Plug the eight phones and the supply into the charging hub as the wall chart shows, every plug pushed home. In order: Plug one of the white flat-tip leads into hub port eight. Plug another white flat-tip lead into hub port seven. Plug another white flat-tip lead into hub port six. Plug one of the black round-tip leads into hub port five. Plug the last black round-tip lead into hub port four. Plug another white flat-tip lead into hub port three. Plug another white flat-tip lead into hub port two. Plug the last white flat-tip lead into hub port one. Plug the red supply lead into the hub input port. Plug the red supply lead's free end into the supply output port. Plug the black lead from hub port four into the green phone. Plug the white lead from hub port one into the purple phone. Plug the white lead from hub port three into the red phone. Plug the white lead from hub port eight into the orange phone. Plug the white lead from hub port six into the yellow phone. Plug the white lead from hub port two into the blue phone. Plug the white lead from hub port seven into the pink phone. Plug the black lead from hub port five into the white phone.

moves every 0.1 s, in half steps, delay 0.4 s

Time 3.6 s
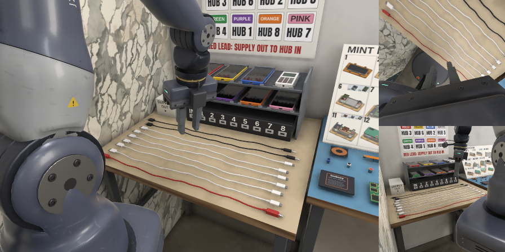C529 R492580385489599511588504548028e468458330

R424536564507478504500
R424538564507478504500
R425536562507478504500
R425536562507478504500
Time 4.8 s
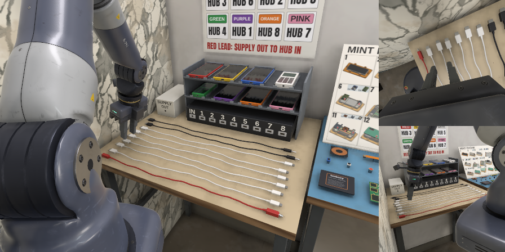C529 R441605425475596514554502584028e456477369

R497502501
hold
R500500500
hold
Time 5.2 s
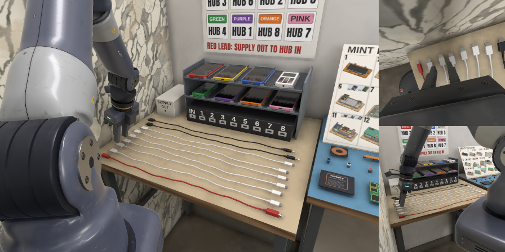C529 R434611430473595515549500587028e452484376

hold
hold
hold
hold
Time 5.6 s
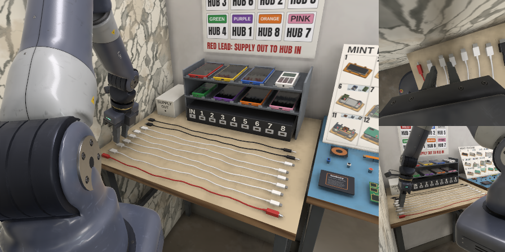C529 R433611430473595515549500587028e451484376

R502496496
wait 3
R490506506500500500495
R477514513
R474520516
R477520513
R487518507500502500500
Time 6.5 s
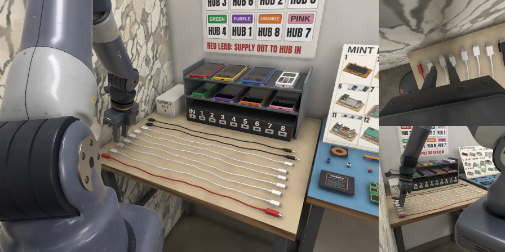C529 R433611430473595515549500587028e452484376

R497516501
R508510493
R518504487
R523504482
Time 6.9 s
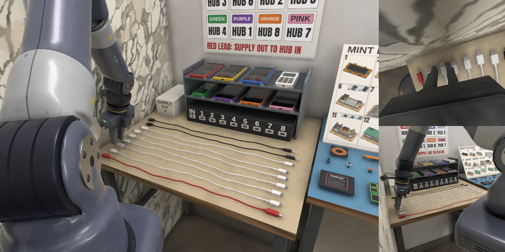C529 R428615433473595515549500587023e448489380

R521502486
R514502490
hold
hold
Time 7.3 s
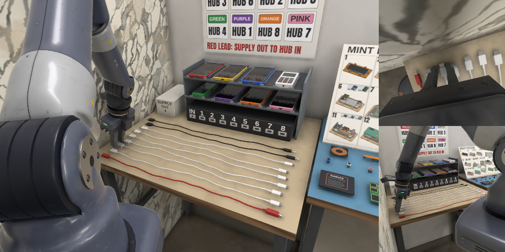C529 R430617432473595515549500587023e450489380

R501500498
hold
R506504497
R510508494500500500494
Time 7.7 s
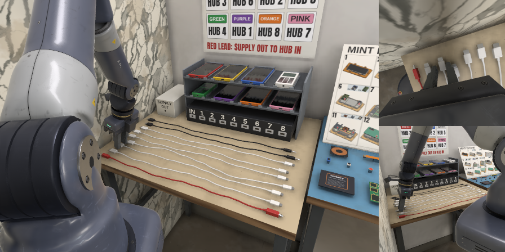C529 R432617431473595515549500587023e451489380

R508508493
hold
hold
hold
hold
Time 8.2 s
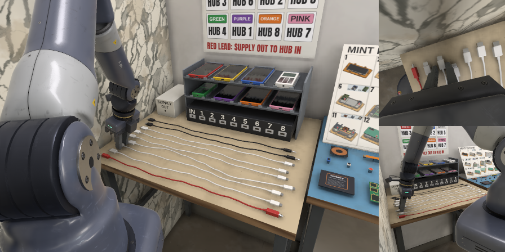C529 R433618430473595515549500587018e451489380

R501504498500500500483
hold
hold
hold
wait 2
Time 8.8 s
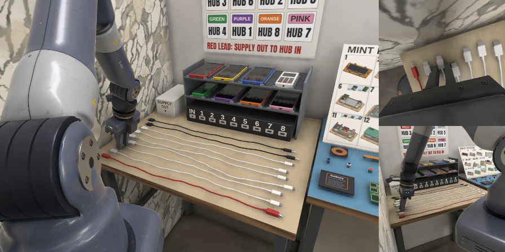C529 R433618430473595516549500587015e451489380

R508486506498504499500
R518466518498510499500
R532452542500520500500
R545448557502530501500
R553448566502534501500
R558452566500536500500
R568464560500536500500
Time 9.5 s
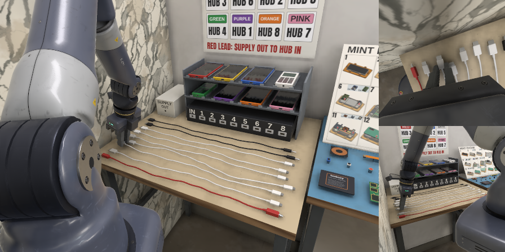C529 R436614433474595516554500584015e453486378

R577476551501536498500
R588486544501536498500
R594494536500536500500
R602502517500536500500
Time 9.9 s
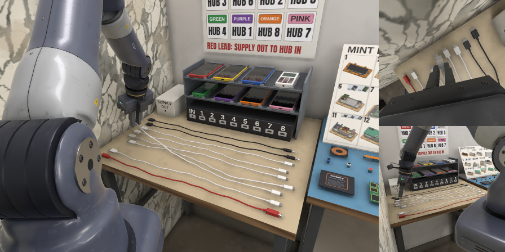C529 R446604446478595522571500570015e457485377

R605504498501534498500
R604504482503534499500
R601506471500532500500
R600508464500530500500
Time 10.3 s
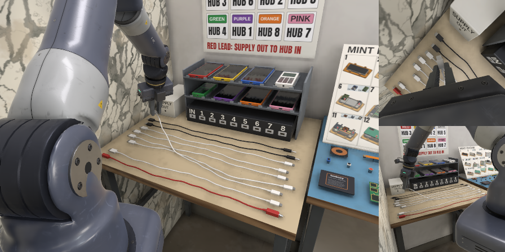C529 R467601457485595527589501545015e467489379

R598510459500530500500
R596508455501530498500
R595508452499528497500
R592508449498526499500
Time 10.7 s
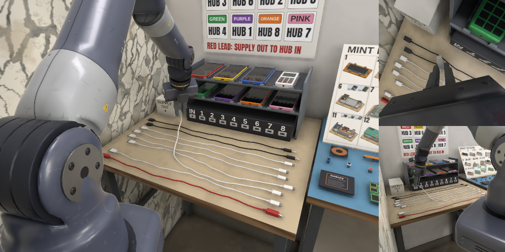C529 R487602454492595530597501525015e474489377

R592508449500526500500
R592510449500526500500
R591510446500528500500
R589510447501528498500
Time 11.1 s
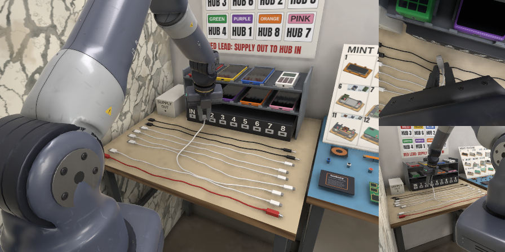C529 R511605444500595531600500500015e487489372

R590510445499526497500
R590510445498526499500
R590508448500526500500
R589508450500526500500
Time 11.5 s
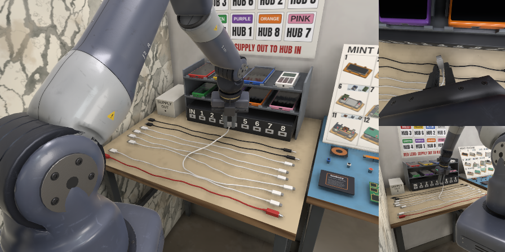C529 R529607434504595530598501483015e494489368

R583510453500524500500
R563512479501516498500
R541512503499508497500
R520506513
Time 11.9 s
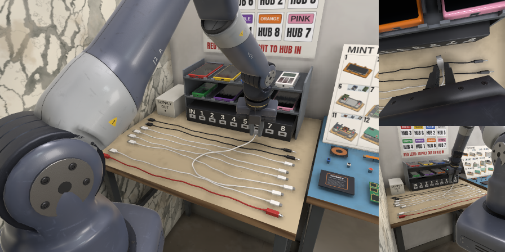C529 R551609422511595529592501461015e506493362

R510502512500502500500
R503498506
R501498503
R499498502
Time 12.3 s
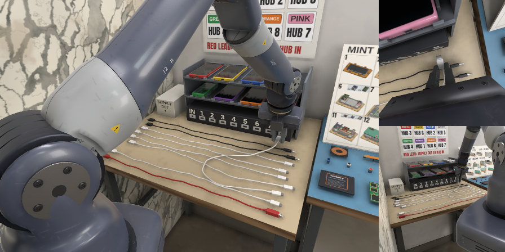C529 R563612419515595527588500452015e511498361

hold
hold
hold
hold
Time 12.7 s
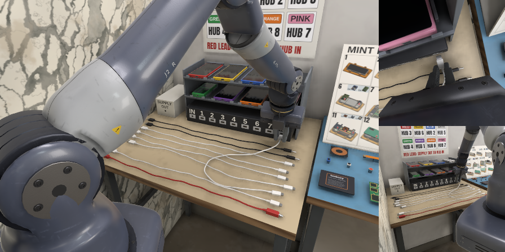C529 R564612420515595527587500451015e511499362

hold
R498498499
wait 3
R499498497
R500498500
R503498504
R503500506
R503500506
R504498509
R506498510
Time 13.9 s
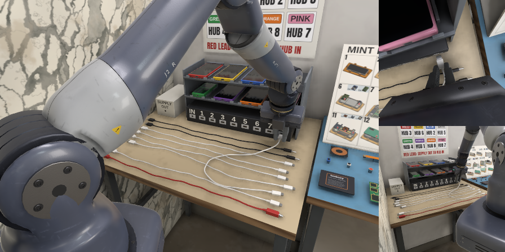C529 R564612420515595527587500451015e511499362

R504498509
hold
hold
R504498509
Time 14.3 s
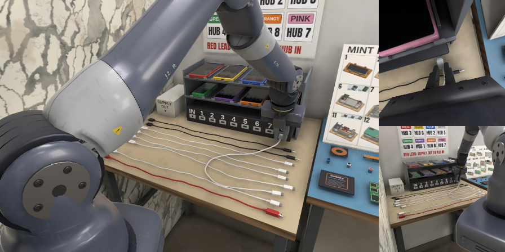C529 R565612422514595527587500451015e512500363

R506498510
hold
hold
hold
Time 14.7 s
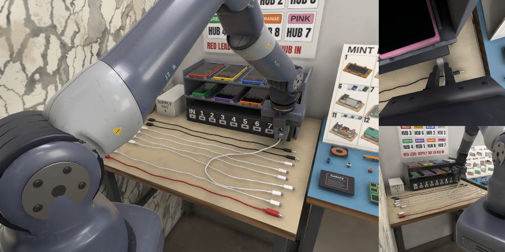C529 R565612422514595526587500451015e512501363

R505498507
R506498510
hold
hold
R501498503
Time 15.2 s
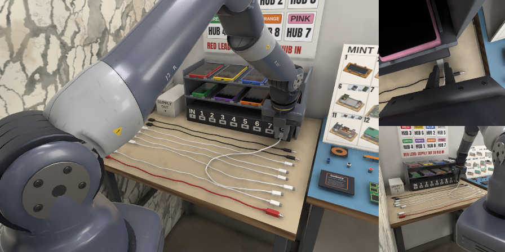C529 R566612423514595526587500451015e512501363

R499498497
R497498496
hold
hold
R497498496500500500514
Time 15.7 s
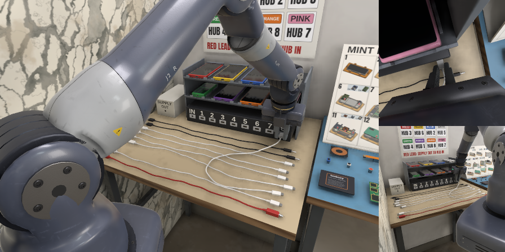C529 R566612423514595526587500451015e512501363

R497498496500500500509
hold
hold
hold
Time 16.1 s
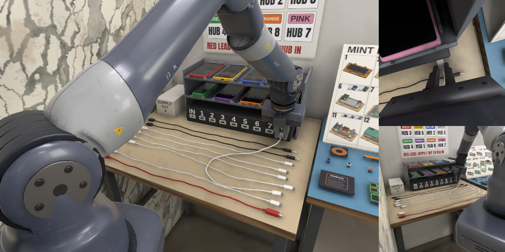C529 R566612423515595527587500451015e512501363

hold
hold
hold
R497488494500498500500
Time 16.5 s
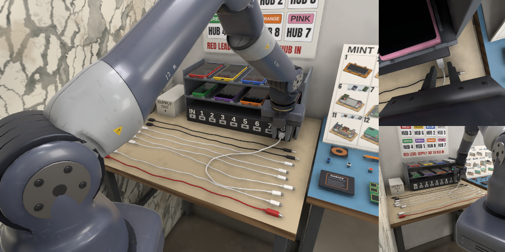C529 R566612423515595527587500451028e512501363

R490468484500496500500
R477450475500488500500
R460444468500476500500
R440452476500468500504
R419474491500464500500
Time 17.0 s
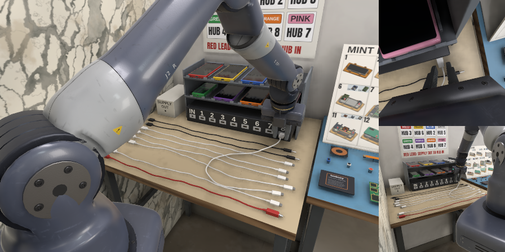C529 R565611422514595527588500452024e511500363

R401492507500462500500
R398498514500464500500
R392500516499464502500
R392502516499464502500
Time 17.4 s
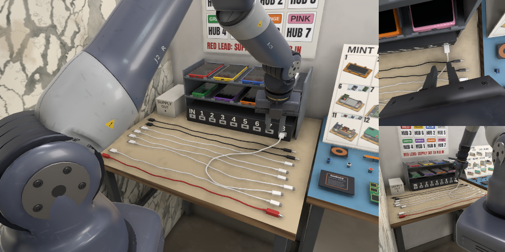C529 R555600417510595530595500469028e506489357

R395502515500464500500
R397502516502464501500
R395502515501464503500
R395502515499464502500
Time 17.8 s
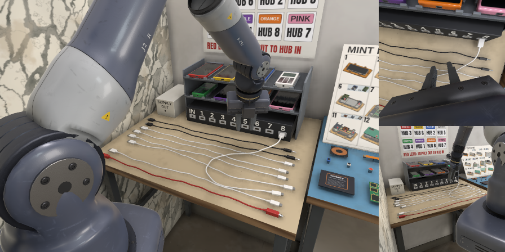C529 R533600419501595531600500496028e497482358

R395504515500464500500
R396506513500464500500
R396504513501464503500
R396504513501464503500
